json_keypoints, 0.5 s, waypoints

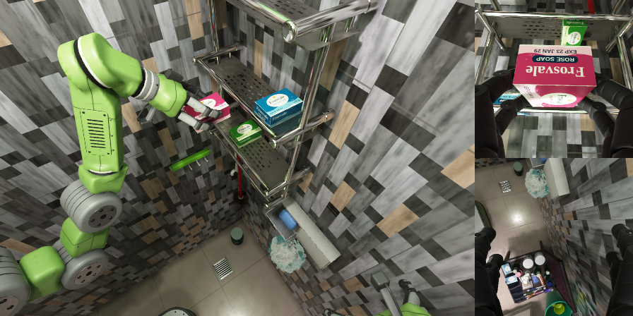R 674 -207 1381, 28 24 -93, 94 -25 22, 126, tips 18 -74 147, 18 74 147, -18 74 147, -18 -74 147. L 619 307 1507, 69 0 -72, 0 100 -1, 57, tips 18 37 146, 18 -37 147, -18 -37 147, -18 37 147. Camera 465 -111 1892, 29 52 -80, 85 -53 -3
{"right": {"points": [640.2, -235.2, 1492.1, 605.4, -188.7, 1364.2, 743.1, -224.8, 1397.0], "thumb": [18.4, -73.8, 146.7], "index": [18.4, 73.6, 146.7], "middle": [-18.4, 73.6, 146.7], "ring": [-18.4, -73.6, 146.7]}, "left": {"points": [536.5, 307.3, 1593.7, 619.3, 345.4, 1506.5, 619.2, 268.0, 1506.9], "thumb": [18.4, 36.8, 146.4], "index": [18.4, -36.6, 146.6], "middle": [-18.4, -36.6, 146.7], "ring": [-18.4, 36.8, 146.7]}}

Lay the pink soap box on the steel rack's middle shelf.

{"right": {"points": [638.2, -235.1, 1493.3, 603.6, -188.5, 1365.4, 741.2, -224.7, 1398.4]}, "left": {"points": [595.2, 328.9, 1668.5, 676.0, 359.6, 1579.5, 675.8, 297.1, 1579.8], "thumb": [18.4, 29.0, 145.1], "index": [18.4, -24.2, 144.7], "middle": [-18.4, -24.2, 144.7], "ring": [-18.4, 24.1, 144.8]}}
